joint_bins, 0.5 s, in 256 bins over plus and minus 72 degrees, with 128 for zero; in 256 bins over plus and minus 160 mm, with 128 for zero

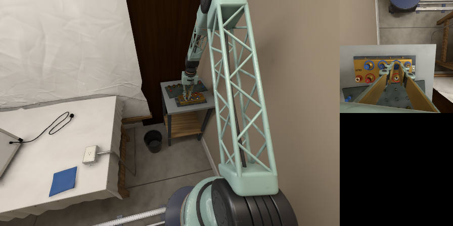R joints 9 54 96 0 30 0, 848 -131 87, 0 0 -100, 16 99 0, 18. Torso joints 254. Camera 55 194 859, 63 -13 -77, -20 -98 0

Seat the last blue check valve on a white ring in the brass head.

128 128 128 128 128 128 45 128
